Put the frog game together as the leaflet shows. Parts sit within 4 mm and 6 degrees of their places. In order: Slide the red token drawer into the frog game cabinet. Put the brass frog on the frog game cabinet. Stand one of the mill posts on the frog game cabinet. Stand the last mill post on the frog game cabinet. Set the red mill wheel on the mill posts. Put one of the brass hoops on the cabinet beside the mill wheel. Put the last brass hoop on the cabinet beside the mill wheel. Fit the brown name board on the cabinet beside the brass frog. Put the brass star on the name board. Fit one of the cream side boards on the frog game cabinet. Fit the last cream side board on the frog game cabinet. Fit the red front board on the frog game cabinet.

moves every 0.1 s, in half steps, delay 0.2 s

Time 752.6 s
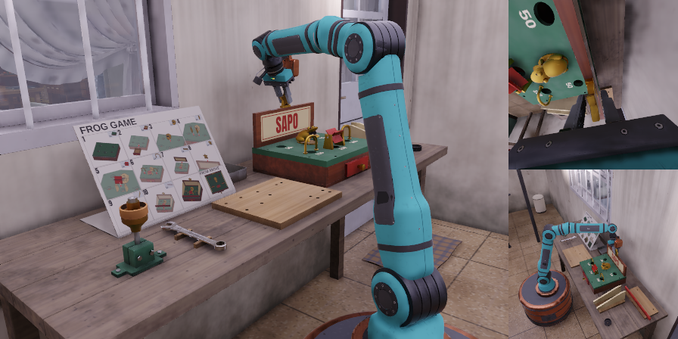C516 R531553660531589534427500568028

R478422471500498500500
R485410475500490500500
R502406485500482500500
R536418495501470499500
R571440503502460499500
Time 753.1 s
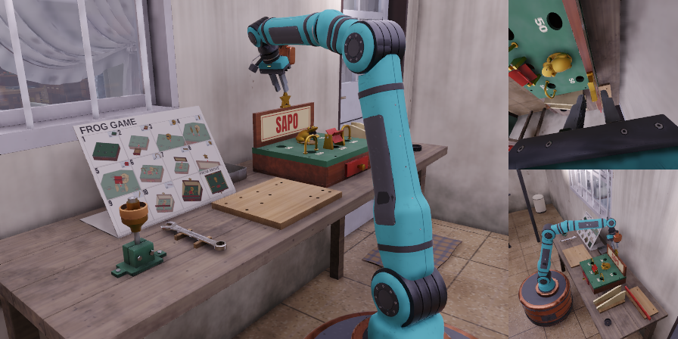C516 R526537655530589534425500566028

R601464510502456499500
R617480513503454501506
R624492514503454501500
R626494512503454501500
R627496511502454499500
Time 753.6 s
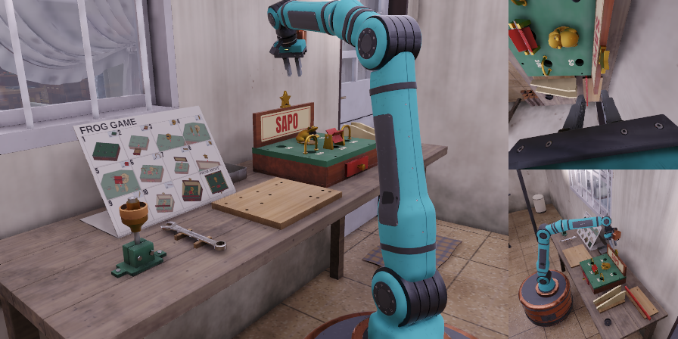C516 R544528657519589543409500541034

R628496511502454499500
R628498512502454500500
R628498513502454500500
R626502512502452500500
R620508511502452500500
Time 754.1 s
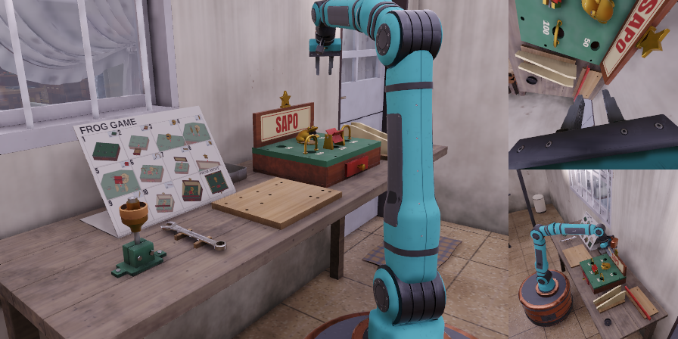C516 R572527660502588547400499506034

R610526509502454500500
R596542505502458500500
R582558506502460498500
R574566503502462499500
R566572503502462501500
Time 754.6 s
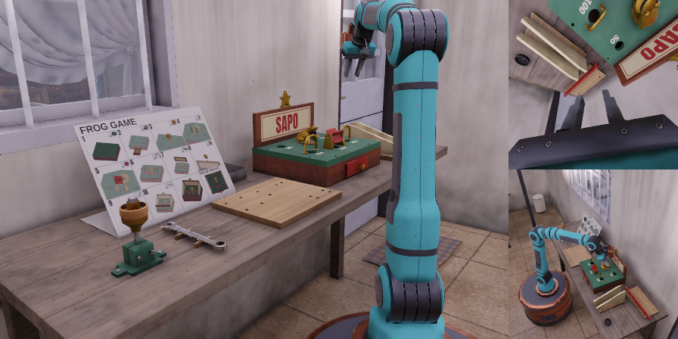C516 R596533663486588546404499472034

R566578502502462501500
R565582503502462501500
R562584503500462500500
R560582501500462500500
R559582502500462500500
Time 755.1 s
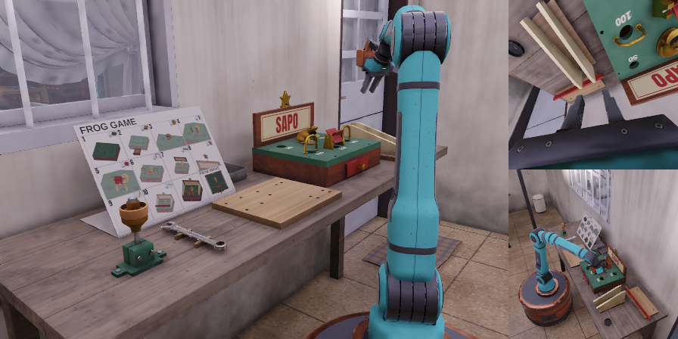C516 R611550664472587542416500445034

R553572501502468501500
R543558500500474500500
R527534498500484500500
hold
hold
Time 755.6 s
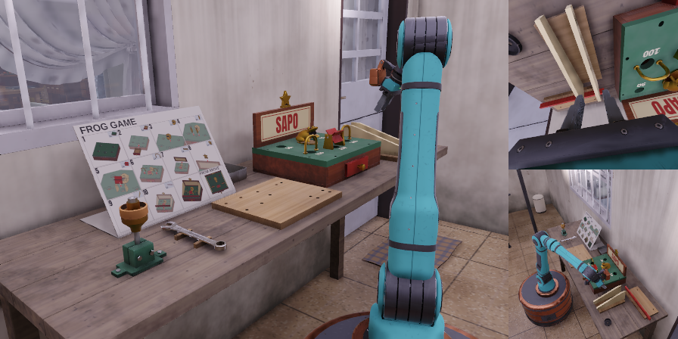C516 R622566665463586534432499426034

hold
hold
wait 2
R496496498
hold
R496498498
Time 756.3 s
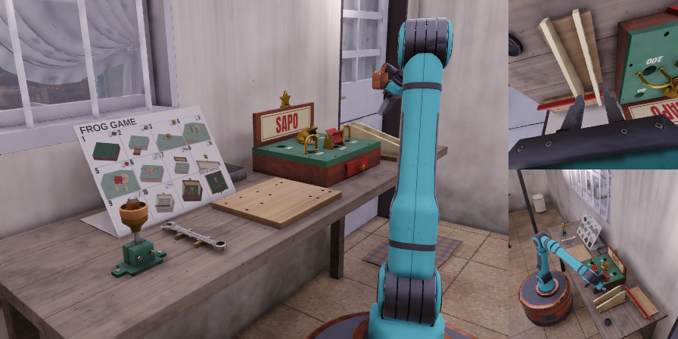C516 R623567665462586533434499425034

hold
hold
hold
R490516506
R481534514501500499500
R472556522
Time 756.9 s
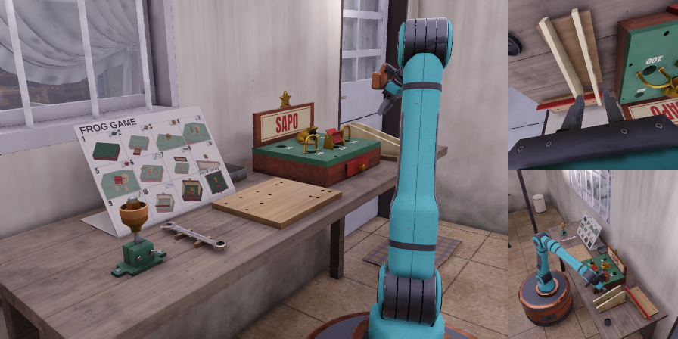C516 R623567665462586533434499425034

R469566525
R466572528
R464576529
R467570526
R472560522
